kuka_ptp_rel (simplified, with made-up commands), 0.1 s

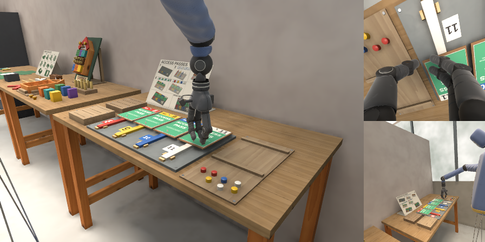R joints 99 59 -119 97 -68 1 58, 734 -501 67, 0 0 -100, 35 94 0, 24, tips 0 -24 177, 15 22 179, -15 22 178. Torso joints 786. Base. Camera 112 -1090 444, 63 70 -35, 74 -67 -1

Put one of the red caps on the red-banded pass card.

PTP_REL {A1 -0.06, A2 2.16, A3 0.09, A4 0.35, A5 -0.29, A6 -0.30, A7 -0.19}
GRIP(24.1)
